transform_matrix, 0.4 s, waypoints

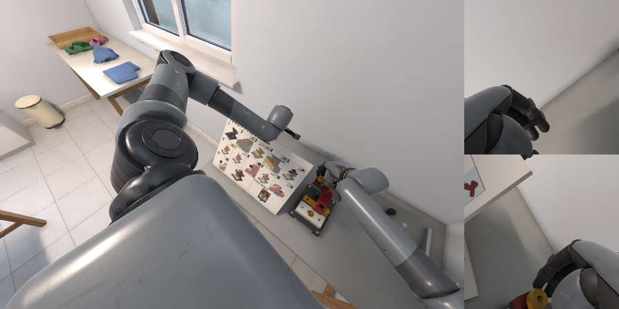R 586 36 927, 1 0 -100, 71 70 0, 26, tips 16 26 123, 25 68 125, 6 69 124, -13 40 65. L 576 320 975, -7 18 -98, -94 -34 1, 35, tips 16 -21 124, 26 -72 125, 6 -73 125, -13 -40 67. Base. Head 50 55. Camera 97 54 1534, 37 44 -82, 77 -64 0
right matrix: -0.700 0.714 0.006 0.586 0.714 0.700 -0.002 0.036 -0.005 0.003 -1.000 0.927; gripper: 0.026; thumb: 0.016 0.026 0.123; index: 0.025 0.068 0.125; middle: 0.006 0.069 0.124; ring: -0.013 0.040 0.065
left matrix: 0.335 -0.940 -0.070 0.576 -0.923 -0.342 0.178 0.320 -0.191 0.005 -0.982 0.975; gripper: 0.035; thumb: 0.016 -0.021 0.124; index: 0.026 -0.072 0.125; middle: 0.006 -0.073 0.125; ring: -0.013 -0.040 0.067
base: 0.000 0.000 0.000
head: 0.877 0.959

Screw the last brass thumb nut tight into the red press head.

right matrix: -0.712 0.702 -0.001 0.585 0.702 0.712 0.004 0.037 0.003 0.002 -1.000 0.928; gripper: 0.005; thumb: 0.020 0.059 0.111; index: 0.024 0.053 0.120; middle: 0.006 0.054 0.119; ring: -0.013 0.040 0.064
left matrix: 0.335 -0.940 -0.070 0.576 -0.923 -0.342 0.177 0.321 -0.190 0.005 -0.982 0.975; gripper: 0.034; thumb: 0.017 -0.022 0.124
